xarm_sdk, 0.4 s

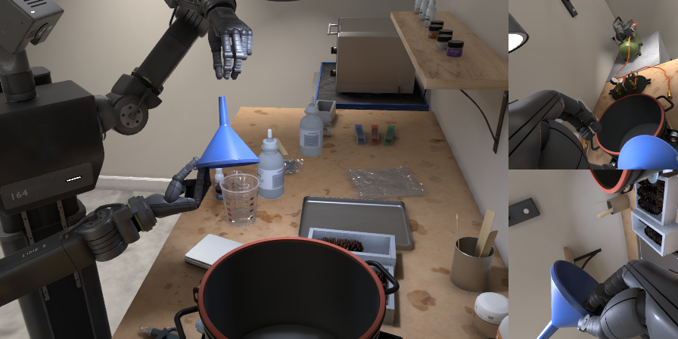R 470 192 1195, -19 65 74, 44 73 -53, 0, tips 12 33 105, 21 43 106, 6 45 105, -9 36 47, -18 35 43. L 454 268 1344, 21 -18 -96, -96 14 -24, 35, tips 12 -16 104, 20 -63 105, 5 -63 105, -8 -33 55, -18 -33 50. Camera 1178 -180 1575, -74 51 -44, 58 81 -3
right.set_servo_cartesian([470.3, 191.7, 1194.7, -35.7, -25.0, -14.1])
right.set_gripper_position(0)
right.move_thumb(12.5, 33.3, 104.6)
right.move_index(20.7, 42.7, 105.7)
right.move_middle(5.5, 44.8, 104.9)
right.move_ring(-8.7, 35.7, 47.2)
right.move_little(-18.3, 35.2, 42.9)
left.set_servo_cartesian([453.6, 268.2, 1343.8, -166.0, -8.6, -100.1])
left.set_gripper_position(371)
left.move_thumb(12.5, -15.5, 104.3)
left.move_index(19.5, -63.4, 105.2)
left.move_middle(5.2, -63.1, 105.0)
left.move_ring(-8.5, -33.4, 55.1)
left.move_little(-18.2, -32.9, 50.3)

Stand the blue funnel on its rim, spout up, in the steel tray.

right.set_servo_cartesian([478.7, 182.7, 1198.5, -36.0, -14.9, -14.9])
right.set_gripper_position(1)
right.move_thumb(16.9, 53.1, 95.8)
right.move_index(17.2, 33.4, 102.0)
right.move_middle(4.6, 36.8, 100.9)
right.move_ring(-8.9, 35.1, 46.8)
right.move_little(-17.8, 34.4, 43.5)
left.set_servo_cartesian([453.8, 268.2, 1343.7, -166.0, -8.6, -100.1])
left.set_gripper_position(373)
left.move_thumb(12.9, -16.0, 104.4)
left.move_index(19.6, -62.7, 105.4)
left.move_middle(5.2, -62.4, 105.1)
left.move_ring(-8.6, -33.4, 54.9)
left.move_little(-18.1, -33.0, 50.3)
